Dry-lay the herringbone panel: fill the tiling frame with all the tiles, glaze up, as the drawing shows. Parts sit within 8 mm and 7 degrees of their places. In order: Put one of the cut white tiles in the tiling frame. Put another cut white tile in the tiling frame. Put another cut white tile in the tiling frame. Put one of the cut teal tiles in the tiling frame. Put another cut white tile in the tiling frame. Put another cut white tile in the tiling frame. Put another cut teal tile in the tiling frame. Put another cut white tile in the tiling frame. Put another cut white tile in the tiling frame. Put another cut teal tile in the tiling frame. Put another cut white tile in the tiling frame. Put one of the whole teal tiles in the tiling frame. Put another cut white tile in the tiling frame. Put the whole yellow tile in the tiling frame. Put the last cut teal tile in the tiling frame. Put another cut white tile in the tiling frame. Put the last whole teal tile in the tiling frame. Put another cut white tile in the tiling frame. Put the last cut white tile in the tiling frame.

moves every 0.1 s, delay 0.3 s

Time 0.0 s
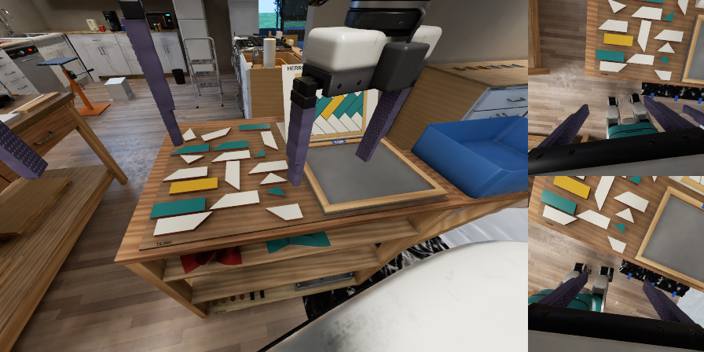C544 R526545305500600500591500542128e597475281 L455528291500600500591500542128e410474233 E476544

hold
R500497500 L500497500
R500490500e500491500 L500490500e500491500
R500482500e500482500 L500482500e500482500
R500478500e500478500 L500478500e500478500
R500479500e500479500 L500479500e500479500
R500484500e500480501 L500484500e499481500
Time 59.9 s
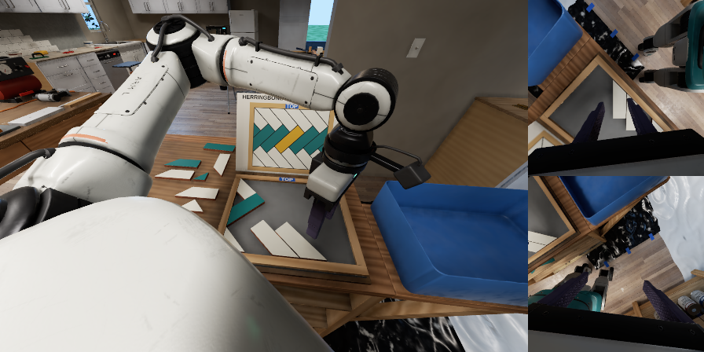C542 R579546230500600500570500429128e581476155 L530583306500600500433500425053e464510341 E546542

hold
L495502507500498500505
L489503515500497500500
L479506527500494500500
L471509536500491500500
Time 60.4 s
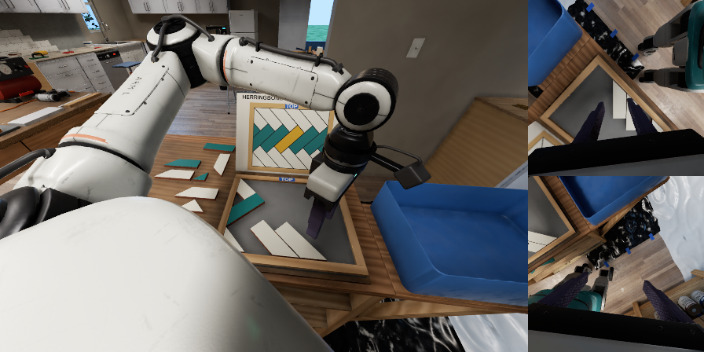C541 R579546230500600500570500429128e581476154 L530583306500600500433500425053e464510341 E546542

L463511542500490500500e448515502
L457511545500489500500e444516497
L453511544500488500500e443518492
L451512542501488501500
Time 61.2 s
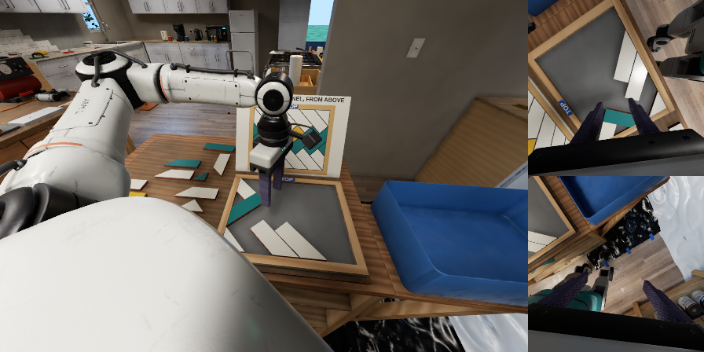C541 R579546230500600500570500429128e581476154 L501591335500600499455499411058e426522340 E546542

L442518525501489500500
L442524522501489501500
L447528517500490501500e473520469
L455529513500491501500
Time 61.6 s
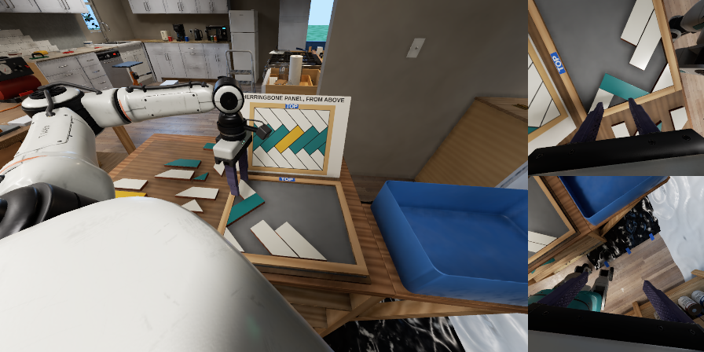C541 R579546230500600500570500429128e581476154 L477596349500600499472500404058e405533328 E546542

L469523508501494501500
L479515505501496501500
L490507502
hold
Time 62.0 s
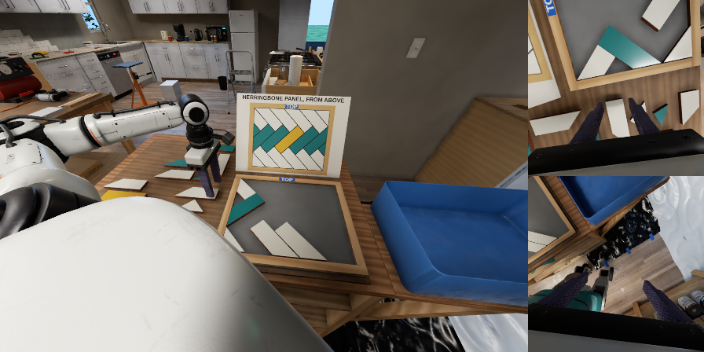C541 R579546230500600500570500429128e581476154 L454608356500600499487499401058e392542315 E546542

hold
hold
hold
L501503501
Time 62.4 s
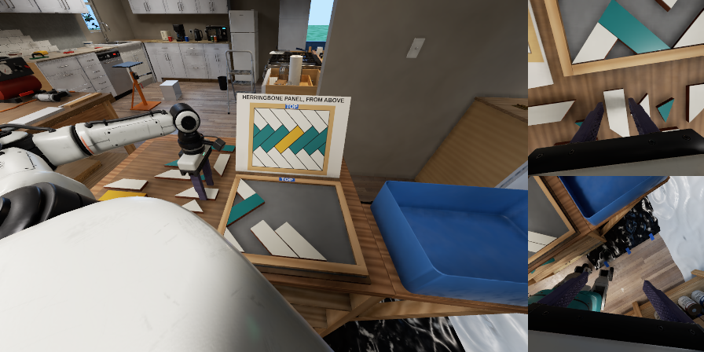C541 R579546230500600500570500429128e581476155 L448612358500600500491500400058e389543311 E546542

L501506501
L500509501
L500510501500500500460
L500506500500500500460
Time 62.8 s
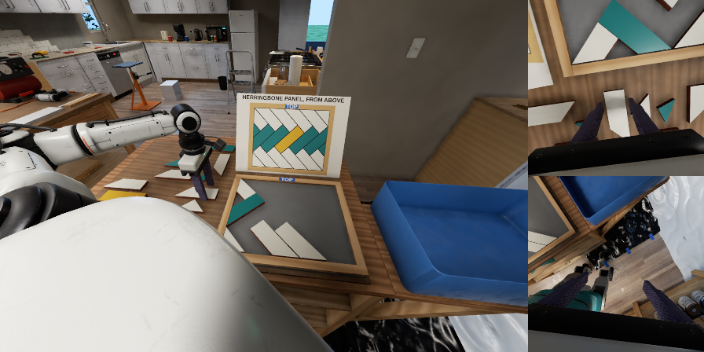C541 R579546230500600500570500429128e581476155 L448613358500600500490500400058e390543311 E546542

L500502500500500500460
L500500500500500500460
L500498500500500500490
L500489500500500500490
